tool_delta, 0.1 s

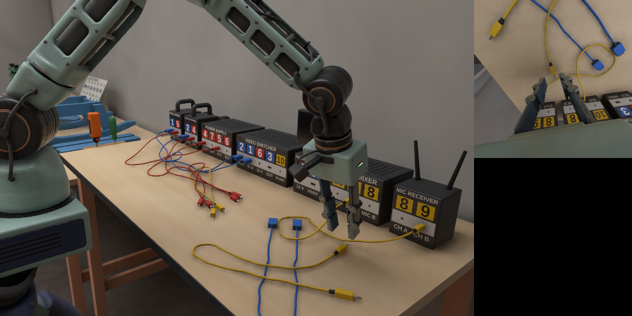R 209 346 676, 22 95 22, -70 0 71, 34. Base. Camera 415, 0 30 95, 100 0 0

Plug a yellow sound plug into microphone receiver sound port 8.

R505501512500500501500 B500500500
